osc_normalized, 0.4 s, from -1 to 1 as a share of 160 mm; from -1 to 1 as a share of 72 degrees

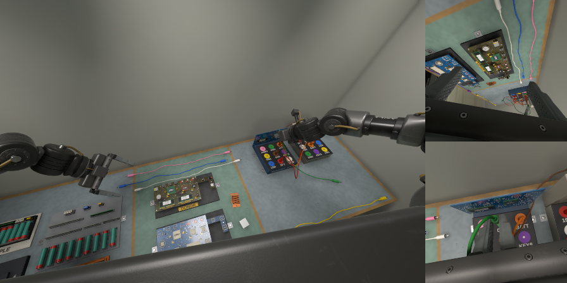R 569 -414 158, 56 8 -82, 17 -99 2, 11. L 420 290 204, 0 -57 -82, 90 -35 24, 110. Base. Head -9 53. Camera 124 -11 766, 60 -9 -80, -15 -99 0

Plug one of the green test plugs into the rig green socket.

[0.015, -0.011, -0.338, 0.004, 0.002, -0.008, 1.00, 0.000, 0.000, 0.000, 0.000, 0.000, 0.000, -1.00, 0.000, 0.000, 0.000, 0.000, 0.000]
